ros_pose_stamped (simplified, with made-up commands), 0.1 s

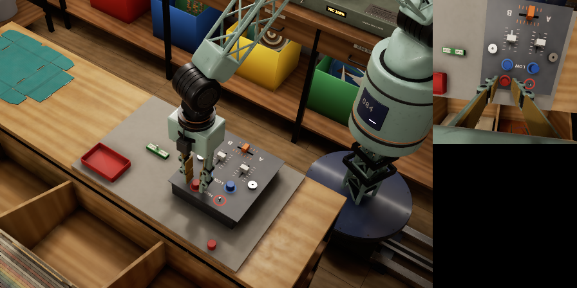R 875 62 106, 0 0 -100, -43 90 0, 40. Base. Camera 1253 761 1154, -35 -56 -75, -87 49 4
pose: {position: {x: 0.8752, y: 0.0618, z: 0.1063}, orientation: {x: 0.222, y: -0.975, z: 0.001, w: 0.001}}
gripper: {position: 0.0398}
base: {forward: 0.0000, left: 0.0000, turn_left: 0.000}

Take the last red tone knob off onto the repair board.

pose: {position: {x: 0.8752, y: 0.0618, z: 0.1003}, orientation: {x: 0.222, y: -0.975, z: 0.001, w: -0.001}}
base: {forward: 0.0000, left: 0.0001, turn_left: 0.000}
